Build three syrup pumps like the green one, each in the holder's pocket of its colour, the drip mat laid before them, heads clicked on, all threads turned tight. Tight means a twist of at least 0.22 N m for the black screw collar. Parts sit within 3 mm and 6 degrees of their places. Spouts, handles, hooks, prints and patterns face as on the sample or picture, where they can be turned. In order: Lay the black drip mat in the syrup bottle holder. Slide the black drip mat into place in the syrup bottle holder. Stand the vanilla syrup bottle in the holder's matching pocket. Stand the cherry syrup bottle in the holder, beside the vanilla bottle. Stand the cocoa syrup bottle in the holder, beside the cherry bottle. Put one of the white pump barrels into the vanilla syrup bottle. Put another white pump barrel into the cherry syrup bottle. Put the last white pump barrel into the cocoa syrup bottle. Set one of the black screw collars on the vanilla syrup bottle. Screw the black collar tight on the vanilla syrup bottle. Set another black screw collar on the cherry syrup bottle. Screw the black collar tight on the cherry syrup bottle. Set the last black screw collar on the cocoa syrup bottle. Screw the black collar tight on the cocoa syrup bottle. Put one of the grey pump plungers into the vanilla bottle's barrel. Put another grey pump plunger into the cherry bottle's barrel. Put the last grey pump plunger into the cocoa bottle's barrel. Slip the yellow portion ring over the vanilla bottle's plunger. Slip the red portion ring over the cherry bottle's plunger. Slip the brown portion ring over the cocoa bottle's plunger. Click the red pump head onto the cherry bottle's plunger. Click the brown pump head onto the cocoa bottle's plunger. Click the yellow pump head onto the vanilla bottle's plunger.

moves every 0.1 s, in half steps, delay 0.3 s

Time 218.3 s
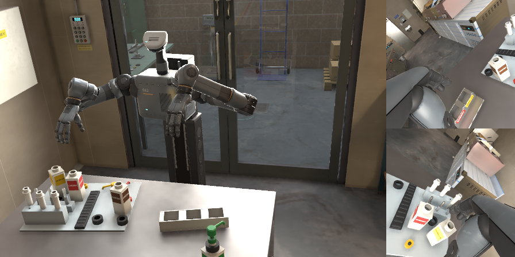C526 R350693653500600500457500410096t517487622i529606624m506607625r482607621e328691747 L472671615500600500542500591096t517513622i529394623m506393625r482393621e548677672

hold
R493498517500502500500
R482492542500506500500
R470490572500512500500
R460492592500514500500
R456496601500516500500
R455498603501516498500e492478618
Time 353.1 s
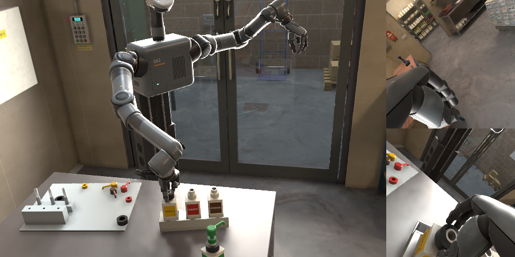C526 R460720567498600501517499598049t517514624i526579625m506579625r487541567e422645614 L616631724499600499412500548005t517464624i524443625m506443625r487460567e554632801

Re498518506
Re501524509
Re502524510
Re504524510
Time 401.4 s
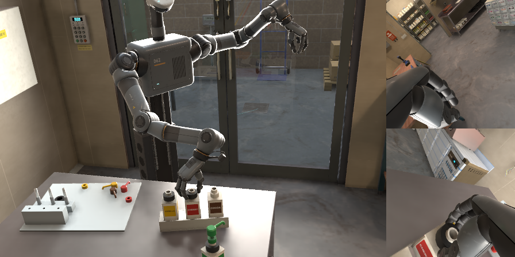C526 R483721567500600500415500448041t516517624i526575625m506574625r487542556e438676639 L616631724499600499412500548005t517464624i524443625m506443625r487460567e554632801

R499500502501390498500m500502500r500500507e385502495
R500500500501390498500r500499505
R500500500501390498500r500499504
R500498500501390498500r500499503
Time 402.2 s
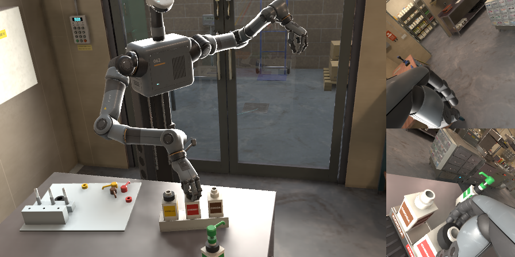C526 R482721567499600501554501416050t517513624i527579625m506580625r487540566e396678636 L616631724499600499412500548005t517464624i524443625m506443625r487460567e554632800

R500496496503400499500
R502494496503400499500
R503494497503400499500
R503496497501394498500
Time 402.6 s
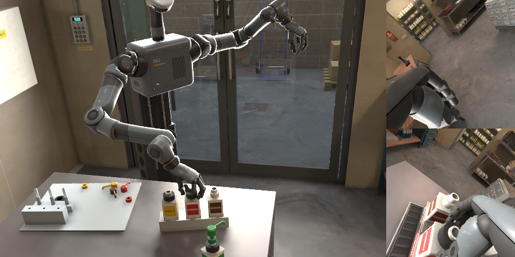C526 R482722567498600500598502478049t517514624i527579625m506580625r487540567e390666628 L616631724499600499412500548005t517464624i524443625m506443625r487460567e554632801

R504494500501400498500
R504494502503422499500
R502494501502448501500
R501496503502476501500
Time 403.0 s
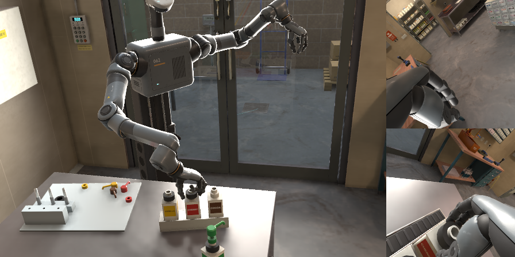C526 R482722566499600500586501551049t517514624i527579625m506580625r487540567e407659620 L616631724499600499412500548005t517464624i524443625m506443625r487460567e554632801

hold
hold
hold
hold
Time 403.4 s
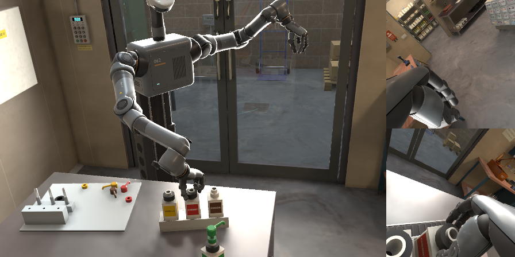C526 R482721567499600501566500575049t517514624i527579625m506580625r487540567e424653618 L617631724499600499412500548005t517464624i524443625m506443625r487460567e554632801

R501498498t500502500i500498500m500498500
Rt500505500i500495500m500495500
R500500500500504500500m500495500
R498500499500508500500t500505500i500495500m500495500
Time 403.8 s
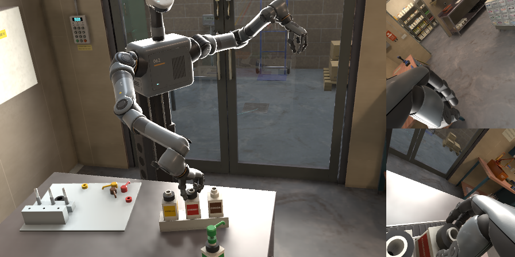C526 R482721567499600501566500575049t517514624i527579625m506580625r487540567e425653618 L616631724499600499412500548005t517464624i524443625m506443625r487460567e554632801

R498500499500520500500t500504500i500495500m500495500
R500500500500536500500t500500499i500499500m500499500
R497502501500564500500t501510498i500495499m500495498r500500499
R497502501500590500500t502521496i499491498m500491497r500500497
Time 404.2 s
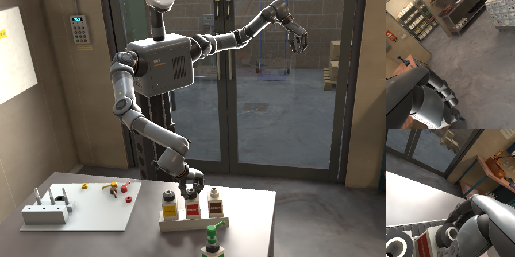C526 R482721567499600501569500572040t517518624i526575625m506575625r487540567e423653618 L616631724499600499412500548005t517464624i524443625m506443625r487460567e554632801

R497502501500602500500t503528493i499487497m500487496e384528528
R497502501500604500500m500488496r500500497
R499502502499600497500t503527493i499485497m500486496r500500497e429534540
R501502503499600497500r500500497e456552549
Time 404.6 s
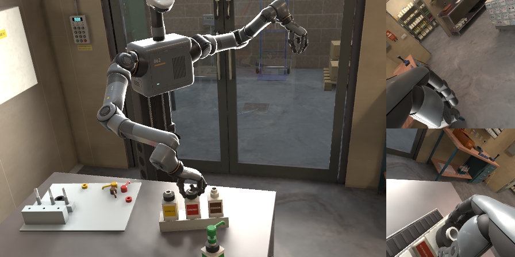C526 R482721567498600501596501528037t516520623i526573625m506573624r487540565e406660620 L616631724499600499412500548005t517464624i524443625m506443625r487460567e554632801

R502502501498600499500r500500497
R503502499500602500500
R501502498500604500500t504527493r500501497
R501502498497606501500
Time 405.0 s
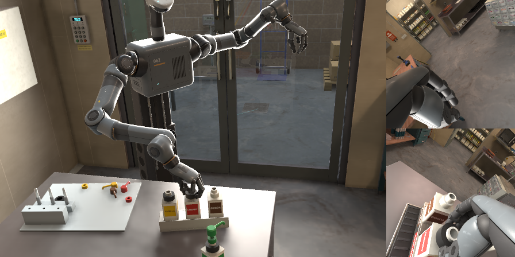C526 R482721567500600501589501455036t516521623i526573625m506573624r487540561e390667628 L616631724499600499412500548005t517464624i524443625m506443625r487460567e554632800

R501502498497608501500
R501502498499608502500t505527493r500501498
R501502498499608502500
R501502498499608502500
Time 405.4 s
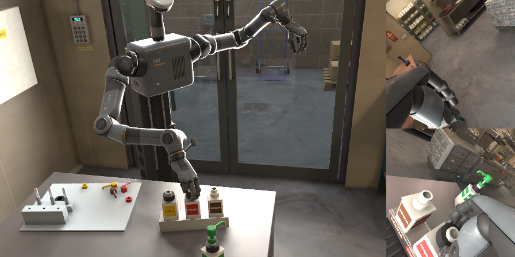C526 R482721567501600501533501406036t516520623i526573625m506573625r487541558e395678636 L616631724499600499412500548005t517464624i524443625m506443625r487460567e554632800

R501502498501608503500e615488500
R500502500500608504500
R500500500500594504500
R499502502500574504500e576462488
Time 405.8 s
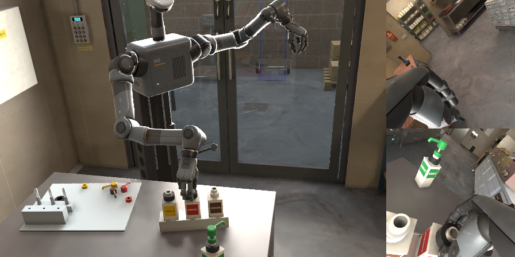C526 R482721567502600500456501410036t517520623i526573625m506572624r487542556e415684640 L616631724499600499412500548005t517464624i524443625m506443625r487460567e554632801

R499502502501544503500
R497500501499518502500
Rt503523494i499488497m500489496r500501500
R498500499t503519496i499490498m500491497
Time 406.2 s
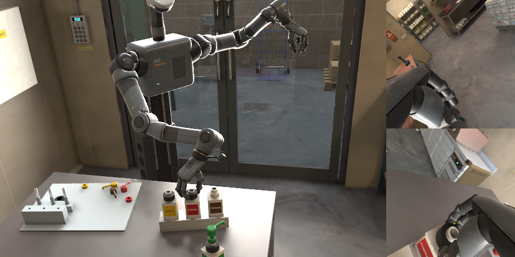C526 R482721567500600500412500453036t517520623i526573625m506572625r487542556e436677639 L617631724499600499412500548005t517464624i524443625m506443625r487460567e554632801

Rt502517496i499491498m500492497
R500500500500498500500t501508499i500496499m500496499
R500500500500496500500t500501500i500501500m500500501r500499500
R498500499500486500500t500499500m500501500
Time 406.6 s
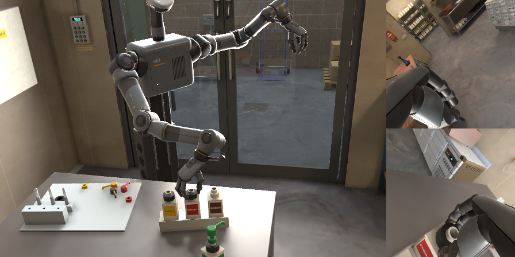C526 R482721567500600499410499456036t517520623i526573625m506573624r486543556e438676638 L616631724499600499412500548005t517464624i524443625m506443625r487460567e554632801

R498500499500474500500t500499500i500502500m500502500
R500500500500448500500t500498500i500502500m500502499
R500500500500418500500t500497500i500504500m500504500
R500502500500400500500t500495500i500504500m500505500r500499504e392524499
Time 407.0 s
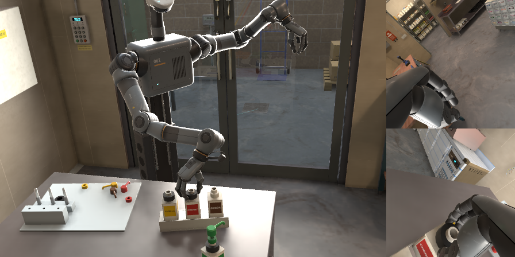C526 R482722567500600500414500450040t517518624i526574625m506574625r487542556e437676638 L616631724499600499412500548005t517464624i524443625m506443625r487460567e554632800

R497500501500396500500t500497500m500504500r500498506
R497500501500394500500r500499508
R499500502501394498500
R502500501501394498500r500500504e404474486
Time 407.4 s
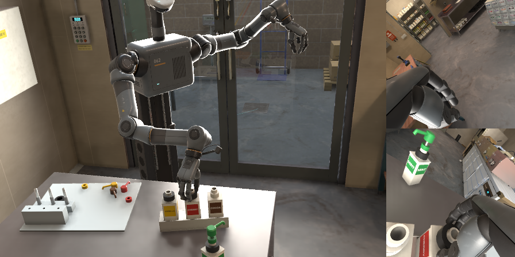C526 R483722566500600500458500409048t517514624i526578625m506579625r487541558e420682639 L616631724499600499412500548005t517464624i524443625m506443625r487460567e554632800

R502498501501394498500
R500498500501394498500
R498498499501394498500r500500501
R499498497501398498500t500501500
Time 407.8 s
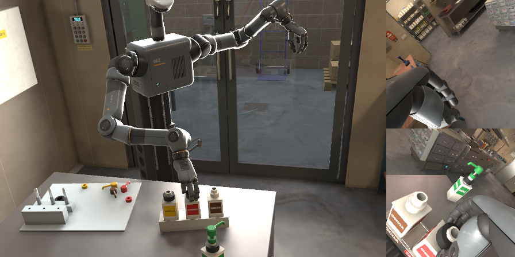C526 R482722567499600500534501406050t517513624i526579625m506580625r487540565e399680637 L616631724499600499412500548005t517464624i524443625m506443625r487460567e554632801

R498496495502402496500
R500496496503404499500
R501496498503404499500
R503494499501400498500
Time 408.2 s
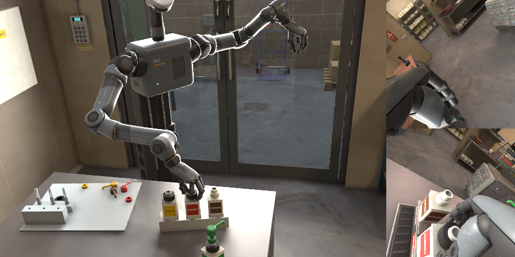C526 R482722567498600500590502456049t517514624i526579625m506580625r487540567e389668630 L616631724499600499412500548005t517464624i524443625m506443625r487460567e554632801

R503494499501396498500
R503494499503404499500
R504496500503424499500
R504496502502448501500
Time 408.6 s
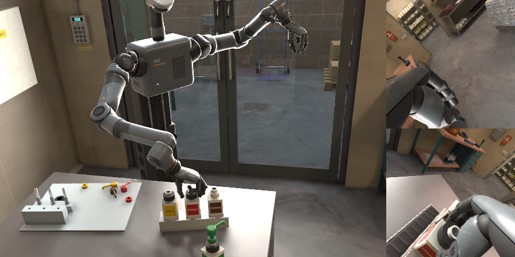C526 R482722567498600500596502527049t517514624i526579625m506580625r487540567e398660622 L616631724499600499412500548005t517464624i524443625m506443625r487460567e554632801

R501496503502476501500
hold
hold
R498498499500500500500
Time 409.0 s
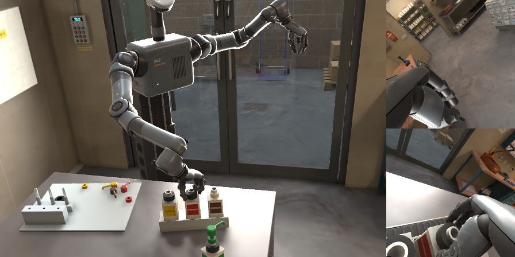C526 R482722567499600501572500570049t517514624i526579625m506580625r487540567e419654618 L617631724499600499412500548005t517464624i524443625m506443625r487460567e554632801

hold
hold
R504500502t500505500i500495500m500495500
R504498502500502500500
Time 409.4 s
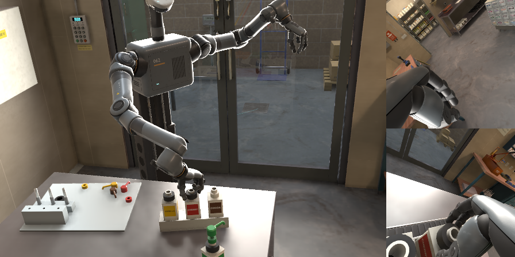C526 R482721567499600501571500570049t517514624i526579625m506580625r487540567e421654618 L616631724499600499412500548005t517464624i524443625m506443625r487460567e554632801

R502498501500504500500t500505500i500495500m500495500
R498500499500510500500t500504500i500495500m500495500
R498500499500522500500t500499500i500499500m500495500
R498500499500536500500m500498500
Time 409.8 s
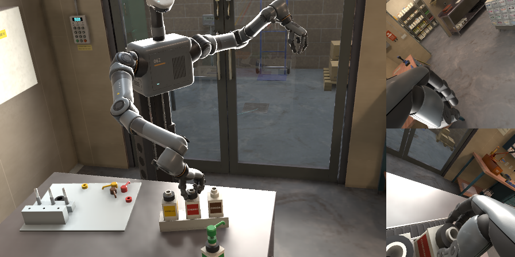C526 R483721567499600501572500569042t517517624i526575625m506576625r487540567e421654618 L616631724499600499412500548005t517464624i524443625m506443625r487460567e554632801

R498502499500564500500t501511498i500495499m500496499r500500499
R497502501500590500500t502523495i499490498m500492497r500500497
R497502503500600500500t503530493i499486497m500488496
R497502501500602500500t503527493i499485497r500500497
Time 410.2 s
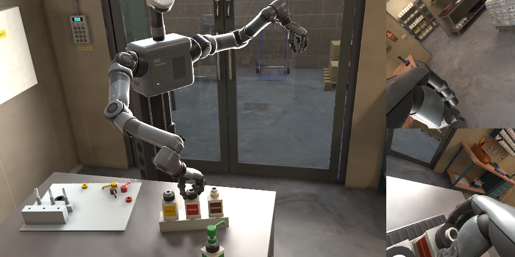C526 R483721566499600501585501552041t516516624i526574625m506573625r487540567e414656618 L616631724499600499412500548005t517464624i524443625m506443625r487460567e554632801

R499502502499600497500t504527493i499484497m500487496r500500497e440536540
R502502501499600497500r500500497
R502502501498602499500r500500497e492558544
R502502501499604502500
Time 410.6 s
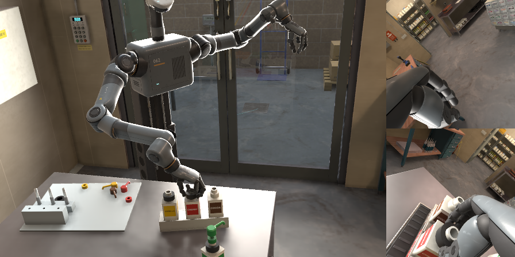C526 R482722566498600502598502482036t516521623i526574625m506573624r487540563e394662624 L616631724499600499412500548005t517464624i524443625m506443625r487460567e554632800

R500500500499606502500r500501497
R501502498497608501500
R501502498497608501500
R501500498499608502500r500501498
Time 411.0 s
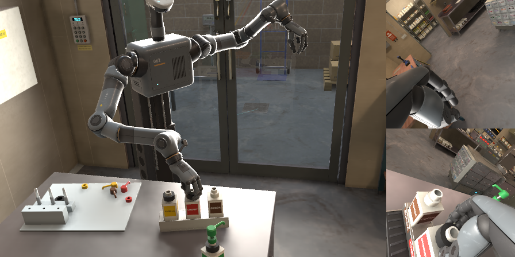C526 R482722567500600502560501420036t515520623i526573625m506572624r487540560e391673633 L616631724499600499412500548005t517464624i524443625m506443625r487460567e554632800

R501500498499608502500
R501502498499608502500
R501502498500606504500e614482497
R500500500500606504500
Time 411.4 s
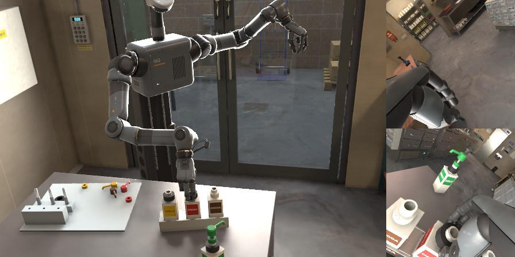C526 R482722567501600501485501401036t515520623i526573625m506572624r487542557e406682639 L616631724499600499412500548005t517464624i524443625m506443625r487460567e554632800

R500502500501592503500e597458491
R501502503501572503500t506527493i499485496r500501500
R499500502501544503500
hold
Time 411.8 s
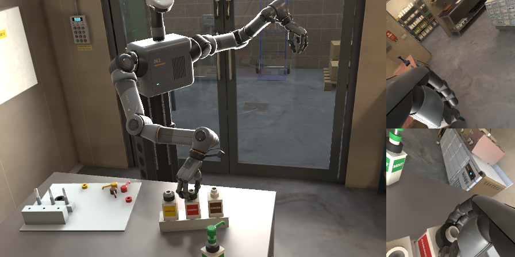C526 R482722567501600500421501439036t515520623i526573625m506572624r487542556e430680639 L616631724499600499412500548005t517464624i524443625m506443625r487460567e554632801

R497500501499502502500t504522495i499487497m500490497
Rt503519496i499489498m500492498
hold
Rt502515497i499491498m500494498
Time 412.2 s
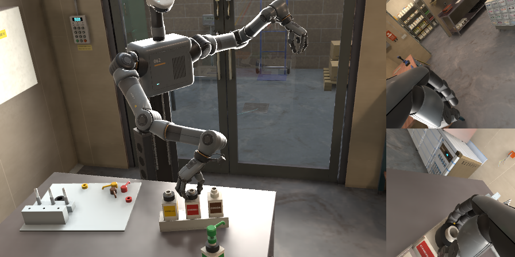C526 R482722567500600500407500462036t517520624i526573625m506572624r486543556e440674638 L616631724499600499412500548005t517464624i524443625m506443625r487460567e554632801

Rt501505499i500497499m500498499
R499502497500494500500t500499500i500500499m500500499
R500500500500484500500t500499500i500501500m500501500
R500500500500468500500t500498500i500502500m500502500
R501500498500436500500t500498500i500502500m500503500e431530499
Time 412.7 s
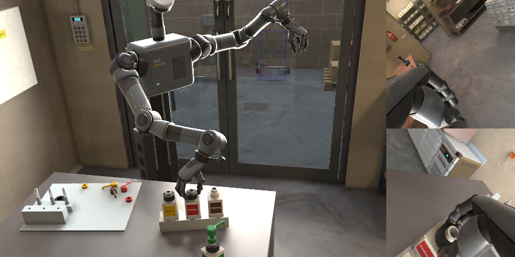C526 R482722567500600500408499462038t517519623i526574625m506573625r486543556e440674638 L616631724499600499412500548005t517464624i524443625m506443625r487460567e554632800

R498502499500408500500t500495500i500505500m500506500r500499502
R497502501500394500500m500505500r500499505
R497500501500390500500t500498500i500503500m500503500r500499505e382512497
R499498502501390498500r500499505
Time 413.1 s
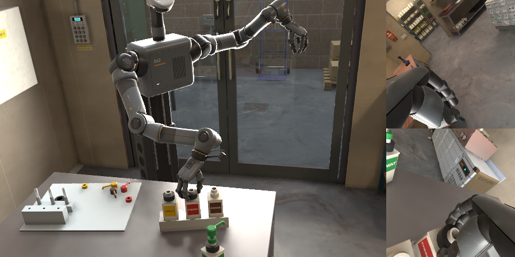C526 R483722566500600500427500432043t517516624i526576625m506576624r486543556e432678638 L617631724499600499412499548005t517464624i524443625m506443625r487460567e554632801

R501500503501392498500t500501500r500499505
R502500501501392498500r500499504e406472487
R500498500501392498500r500499503
R498498499501390498500
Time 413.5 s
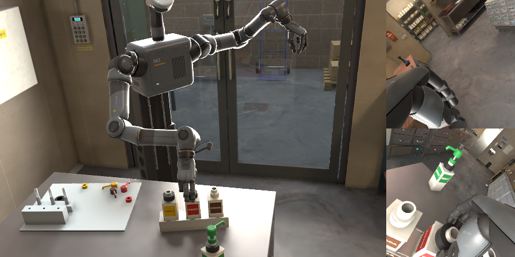C526 R482722567499600500498500400050t517513624i527580625m506580624r487541562e408682638 L616631724499600499412500548005t517464624i524443625m506443625r487460567e554632800

R498498499501392498500
R499496497502400496500
R500496496502404496500
R500496496501406498500
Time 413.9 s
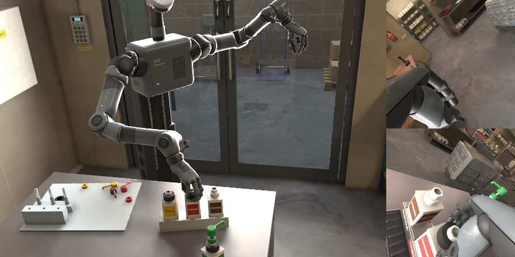C526 R482723567498600501571502429049t517514624i527580625m506580624r487540566e391674633 L616631724499600499412500548005t517464624i524443625m506443625r487460567e554632801

R502496496501404498500
R503496499503400499500
R503494499503396499500
R503494499503402499500
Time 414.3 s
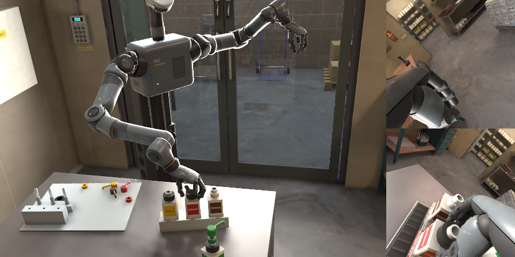C526 R482722567498600500600502493049t517514624i527580625m506580624r487540566e391662625 L616631724499600499412500548005t517464624i524443625m506443625r487460567e554632801

R504494502503422499500
R503494503500450500500
R501496503500478500500
hold
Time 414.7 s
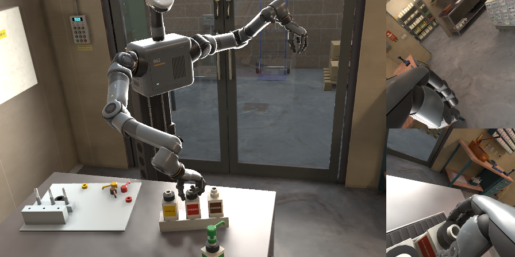C526 R482722566499600501580500560049t517514624i527580625m506580624r487540566e412656618 L616631724499600499412500548005t517464624i524443625m506443625r487460567e554632801

hold
hold
hold
R504500502t500503500i500497500m500497500
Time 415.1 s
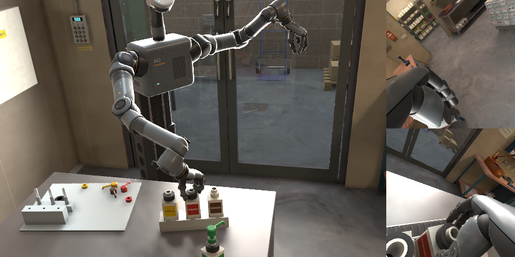C526 R482722567500600501569500572049t517514624i527580625m506580624r487540566e422653617 L616631724499600499412500548005t517464624i524443625m506443625r487460567e554632801

Rt500505500i500495500m500495500
R501500503499504502500m500495500
R499500502500510500500t500504500i500495500m500495500
R498500499500520500500t499500500i500495500m500495500
